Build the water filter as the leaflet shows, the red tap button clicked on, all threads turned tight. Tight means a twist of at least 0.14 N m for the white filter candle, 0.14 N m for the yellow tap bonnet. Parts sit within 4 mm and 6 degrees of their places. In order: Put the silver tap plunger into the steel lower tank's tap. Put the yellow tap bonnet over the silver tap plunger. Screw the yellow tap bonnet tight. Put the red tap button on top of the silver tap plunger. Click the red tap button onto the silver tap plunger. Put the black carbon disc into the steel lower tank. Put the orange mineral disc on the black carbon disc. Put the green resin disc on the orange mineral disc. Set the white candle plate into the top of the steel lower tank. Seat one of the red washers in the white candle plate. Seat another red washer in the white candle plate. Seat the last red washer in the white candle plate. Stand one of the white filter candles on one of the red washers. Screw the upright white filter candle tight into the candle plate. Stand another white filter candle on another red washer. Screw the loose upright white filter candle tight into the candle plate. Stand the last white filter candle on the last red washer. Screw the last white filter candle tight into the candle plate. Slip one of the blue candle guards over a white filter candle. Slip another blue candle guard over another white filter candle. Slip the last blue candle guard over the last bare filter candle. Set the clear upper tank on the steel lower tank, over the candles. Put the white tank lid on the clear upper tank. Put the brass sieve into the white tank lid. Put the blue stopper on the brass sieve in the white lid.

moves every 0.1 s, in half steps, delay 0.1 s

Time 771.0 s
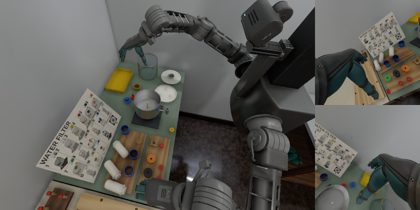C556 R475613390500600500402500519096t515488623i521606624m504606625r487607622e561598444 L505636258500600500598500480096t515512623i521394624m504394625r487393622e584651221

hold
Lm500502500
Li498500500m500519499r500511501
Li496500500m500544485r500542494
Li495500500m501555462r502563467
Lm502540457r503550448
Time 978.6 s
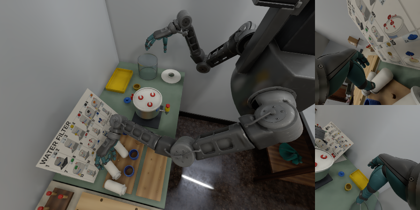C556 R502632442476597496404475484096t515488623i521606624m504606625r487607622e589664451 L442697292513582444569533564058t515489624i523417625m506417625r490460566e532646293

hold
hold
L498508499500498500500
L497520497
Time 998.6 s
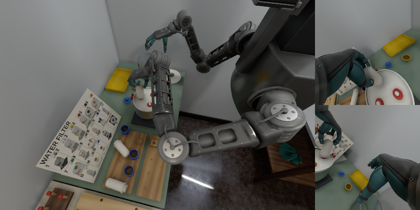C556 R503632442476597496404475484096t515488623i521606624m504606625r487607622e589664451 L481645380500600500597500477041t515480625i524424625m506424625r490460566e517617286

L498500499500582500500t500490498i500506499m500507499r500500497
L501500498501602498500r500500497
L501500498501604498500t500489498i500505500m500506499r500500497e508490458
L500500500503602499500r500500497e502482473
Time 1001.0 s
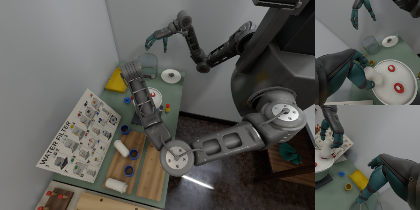C556 R502632442476597496404475484096t515488623i521606624m504606625r487607622e589664451 L481646380500600499523499403051t515486624i524420625m506420625r490460565e519613275

L502500501500400500500r500500501
L499498502500398500500t500495500i500505500m500505500
L499500502500398500500
L499498502501410503500t500495500i500505500m500505500
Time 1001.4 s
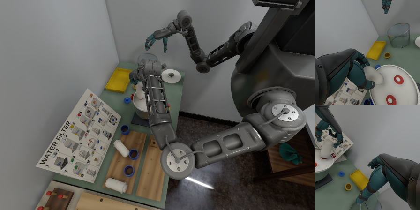C556 R502632442476597496404475484096t515488623i521606624m504606625r487607622e589664451 L481646380501600499580499441047t515484624i524423625m506423625r490460566e518613279

L500500500499432502500t500496500i499500500m499500500
L500500500500460500500t500496500i500499500m500499500
L500500500500490500500t500501500i500501500m500501500
L500500500498524499500t500497499i500504499m500504499r500500499
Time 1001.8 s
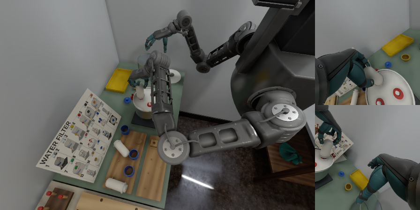C556 R502632442476597496404475484096t515488623i521606624m504606625r487607622e589664451 L481645380500600500598500478042t515480625i524424625m506423625r490460566e517614285

L500502500498566499500t500492498i499506499m500506498r500500497
L501502498500594500500t501489498i499506499m500506498
L501500498501604498500m500505499r500500497
L501500498501604498500i500506499r500500497e507486466
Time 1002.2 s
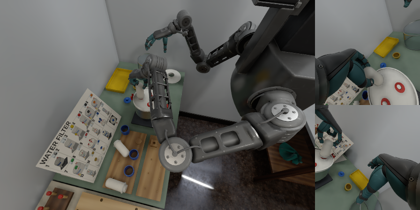C556 R502632442476597496404475484096t515488623i521606624m504606625r487607622e589664451 L481646380500600499576499435038t516479624i523426625m506425625r490460563e519614276

L500500500501602498500t500491498m500506499r500500497
L500500500503598499500r500500497
L500500500503598499500r500499497
L500500500501600498500
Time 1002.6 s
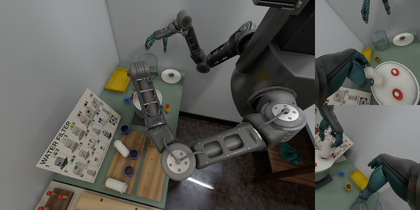C556 R502632442476597496404475484096t515488623i521606624m504606625r487607622e589664451 L481646380501600499516499401038t516479624i524427625m506426625r490460559e518613277

L502500501500602500500
L502500501500606500500i499505500m500505499r500499498
L502500501500608500500e482470596
L502500501501604498500
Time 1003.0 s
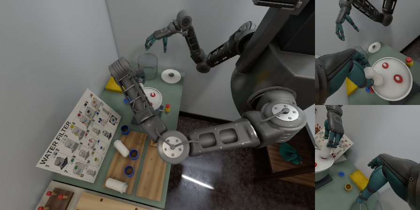C556 R502632442476597496404475484096t515488623i521606624m504606625r487607622e589664451 L481646380501600499446500416038t515480624i524427625m506426625r490458557e515611293

L502500501500570500500t500489498i500504499r499499499
L504500501500530500500
hold
hold
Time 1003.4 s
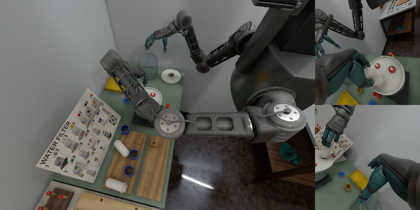C556 R502632442476597496404475484096t515488623i521606624m504606625r487607622e589664451 L481645380501600500417501444038t515480624i524428625m506427625r489457556e514608303

L502502501499494502500t500491499i500503499m500503499
L500502500499482502500t500497500i500501500m500501500
L500504500499450502500t500501500i500499500m500499500e500508444
L500502500499418502500t501502500i500497500m500497500
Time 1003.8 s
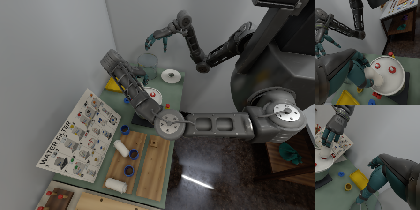C556 R502632442476597496404475484096t515488623i521606624m504606625r487607622e589664451 L481645380500600499422500438039t514481624i524428625m506427625r489457556e514609298

L501502498500402500500t501504500i500495500m500495500
L501500498500398500500
L500500500500400500500i500496500m500497500r500501503
L500498500502402501500r500501505e514486432
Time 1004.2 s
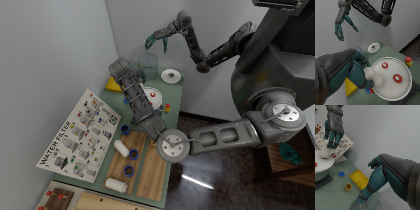C556 R503632442476597496404475484096t515488623i521606624m504606625r487607622e589664451 L481646380500600498479498402048t515485624i524423625m506422625r489457556e517611280

L500500500502404501500r501501505e513492451
L501498498502404501500r501501506e510508474
L502500501500402500500r500501505
L499500502500400500500t500496500i500503500m501503500r500501504
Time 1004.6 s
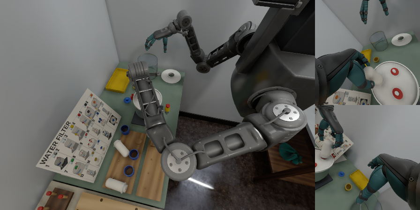C556 R502632442476597496404475484096t515488623i521606624m504606625r487607622e589664451 L481646380500600499537499407050t515486624i524421625m506421625r490459562e519611274

L499498502499398502500t500495500i500505500m501505500
L497498501499400502500t500495500
L499500502501418503500t500496500i500499500m499500500
L500500500500442500500t500496500m500499500
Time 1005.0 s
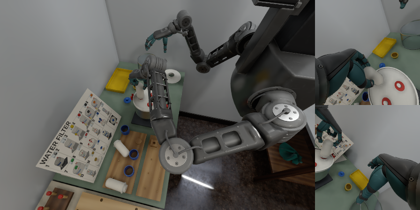C556 R502632442476597496404475484096t515488623i521606624m504606625r487607622e589664451 L481646380501600499589499454042t515481624i524425625m507424625r490460566e517612279

Lt501500500i500499500m500501500
L500500500500500500500t501497499i499503500m500503499
L500500500500542500500t501493499i499505500m500505499r500500498
L500502500498580499500t501490499i499506500m500506499r500500497e510494446
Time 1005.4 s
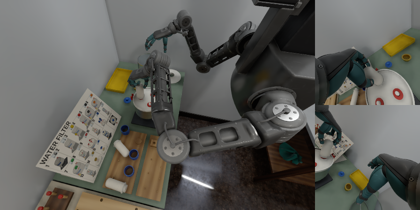C556 R502632442476597496404475484096t515488623i521606624m504606625r487607622e589664451 L481646380500600500596500473040t515479624i524425625m506424625r490460566e517612282

L499500497500600500500t500491499
L501500498501604498500t499490498i500506499m500507499r500500497e511490455
L500502500501602498500r500500497
L500500500501598498500e500492496
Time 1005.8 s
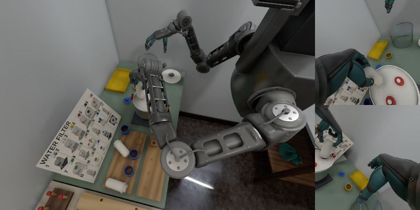C556 R502632442476597496404475484096t515488623i521606624m504606625r487607622e589664451 L481646380501600499558498418038t515478624i524426625m506425625r490460562e518610274

L500500500503596499500r500499497
L500500500503596499500
L500500500500598500500
L502500501500604500500r500499498
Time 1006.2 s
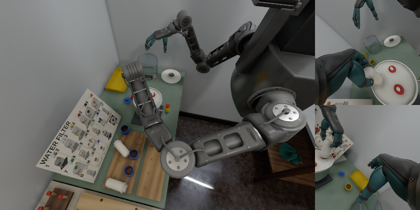C556 R502632442476597496404475484096t515488623i521606624m504606625r487607622e589664451 L481646380501600499502499400038t515479624i524426625m506426625r490459559e518611277

L502500501500608500500
L502502501501608498500e483472603
L504500501501596498500t501489498r500499499
L504500501500558500500
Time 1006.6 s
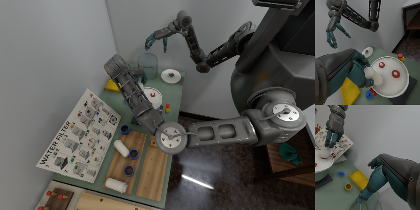C556 R502632442476597496404475484096t515488623i521606624m504606625r487607622e589664451 L481646380501600499434500425038t514479624i524427625m506426625r490458557e514610294

Lt501493499i500502500m500503499
L503502499499496502500t500498500i500501500m500501500r500501500
L500502500499478502500t500501500i500498500m500498500
L500502500497444501500t500503500i500496500m500496500e503508439
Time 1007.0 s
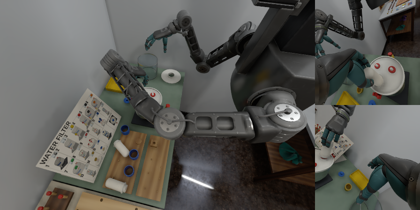C556 R502632442476597496404475484096t515488623i521606624m504606625r487607622e589664451 L481645380501600500419500442039t514482624i524428625m506427625r490458556e514608300

L501502498497414501500t500504500i500494500m500494500r500500501
L500502496499400502500t501504500i500495500r500501505
L501500498502398501500t501503500r500501505
L500500500502400501500t501501500r500501506
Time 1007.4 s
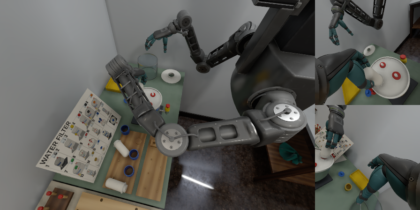C556 R503632442476597496404475484096t515488623i521606624m504606625r487607622e589664451 L481646380500600498465499406050t514486624i524421625m506421625r490459559e516610282

L500500500502402501500r500501505e514484437
L500498500500406500500
L502498501500408500500r500500502e508516484
L502502501500404500500r500500501e507540505
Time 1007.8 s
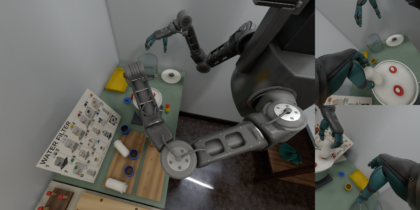C556 R502632442476597496404475484096t515488623i521606624m504606625r487607622e589664451 L481646380501600499532498405051t515486624i524421625m506420625r490460565e518609273

L501502503502400501500t500495500i500504500m500505500r500500501
L499498502501398503500i500505500
L498498499499400502500t500495500i500505500m500505500
L500498500500420500500t500496500i500499500m500500499
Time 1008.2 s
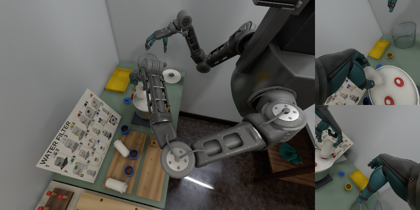C556 R502632442476597496404475484096t515488623i521606624m504606625r487607622e589664451 L481646380500600500585499448043t515482624i524424625m506424626r490460566e517613280

L500500500500444500500t500496500
L501502498498476499500t500499500i499500500m500501499
L500502500498504499500t500497500i499503500m500504500r500500499
L498500499498546499500t501493499i500506500m500506500r500500497
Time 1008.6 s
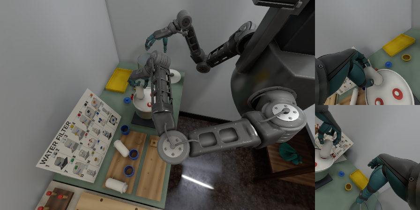C556 R502632442476597496404475484096t515488623i521606624m504606625r487607622e589664451 L481646380501600500597499477041t515479624i524424625m506423625r490460566e516613284

L500500500500582500500t501490498i500506499m500507499e510494446
L501500498500602500500r500500497
L501500498501604498500t500489497i499506499m500507498r500500497
L500500500503602499500t499490498e504488478
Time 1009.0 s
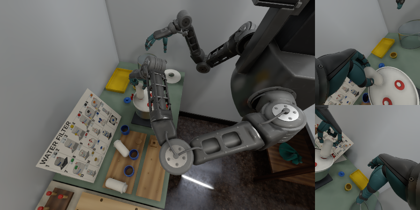C556 R502632442476597496404475484096t515488623i521606624m504606625r487607622e589664451 L481646380500600498570499429038t516478624i524426625m506425625r490460562e519612275

L500500500503598499500r500500497
L500500500503596499500t500489498m500506499
L500500500501596498500r500499497
L500500500500600500500
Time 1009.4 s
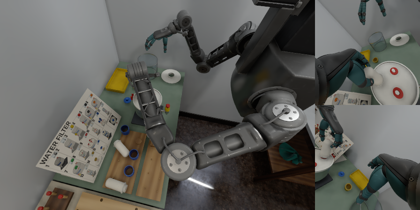C556 R502632442476597496404475484096t515488623i521606624m504606625r487607622e589664451 L481646380501600499509499400038t515479624i523427625m506426625r490460559e518612277

L502500501500604500500
L501500503501606498500r500499499
L501500503501608498500e485472604
L502500501502594501500
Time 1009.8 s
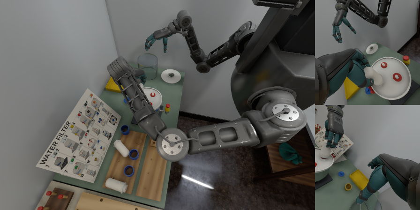C556 R502632442476597496404475484096t515488623i521606624m504606625r487607622e589664451 L481646380501600499440500420038t515479624i523427625m506426625r490458557e514610295

L502498501500554500500t500489498i500504499r500499499
L504500501
hold
L502502501499500502500
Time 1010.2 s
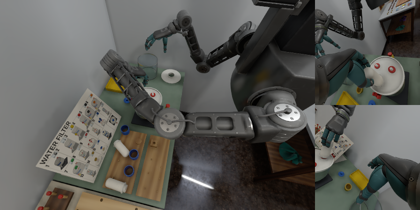C556 R502632442476597496404475484096t515488623i521606624m504606625r487607622e589664451 L481646380501600500417501444038t515480624i524428625m506427625r490457556e514608303

hold
hold
L502502501500492500500t500493499i500502500m500503499e498496489
L502502501500482500500t500499500i500501500m500501500
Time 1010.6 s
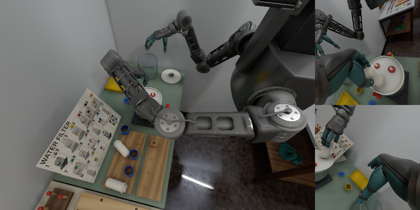C556 R502632442476597496404475484096t515488623i521606624m504606625r487607622e589664451 L481646380501600500417500445038t515480624i524428625m506427625r490457556e514607302

L501502498499450502500t500501500i500498500m500498500
L500502500499418502500t501503500i500496500m500496500
L499502497499402502500t501504500i500494500m500494500r500501502
L499500497500400500500r500501505e515504407
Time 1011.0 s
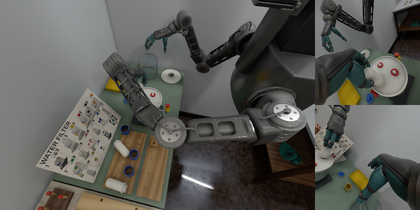C556 R502632442476597496404475484096t515488623i521606624m504606625r487607622e589664451 L481646380500600499446499416044t515483624i524425625m506424625r490457556e515611288

L500498500502400501500i500497500r500501505
L500498500502402501500r500501506
L502500501500406500500r500501505
L502502501500408500500r500501504e512524481
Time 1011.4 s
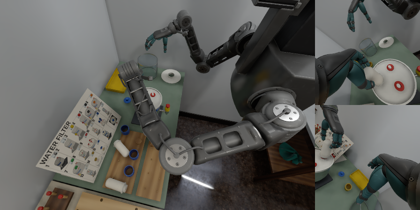C556 R503632442476597496404475484096t515488623i521606624m504606625r487607622e589664451 L481646380500600499513499401050t515486624i524421625m506420625r490459563e518608274

L500500500500404500500i500499500e508538501
L500500500502400501500t500497500i500502500m500502500
L499498502501398503500t500495500i500505500m500505500
L499500502499398502500t500495500
